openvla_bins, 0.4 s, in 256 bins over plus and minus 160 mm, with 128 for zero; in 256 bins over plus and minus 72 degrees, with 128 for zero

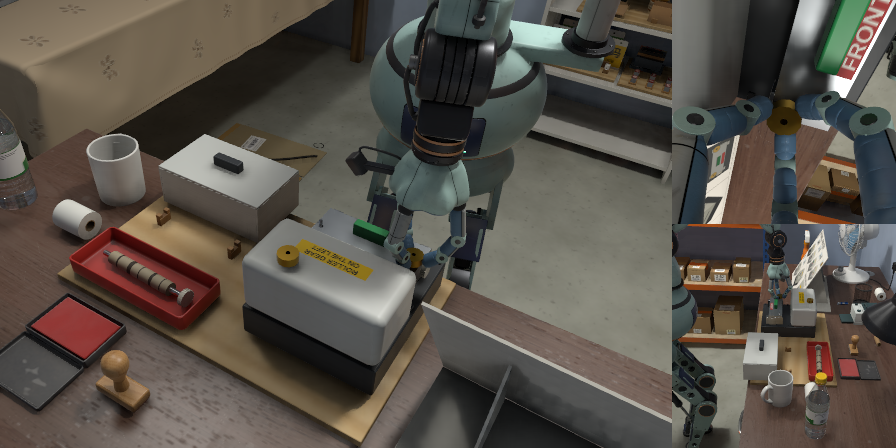R 101 39 773, -9 80 59, 70 -37 61, 21, tips 0 -18 146, 17 9 146, -15 10 146. Base. Camera 648, 5 -76 -65

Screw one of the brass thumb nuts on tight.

128 128 128 120 201 181 11 128 128 128 128 128 128 128 128 128 128 128 128
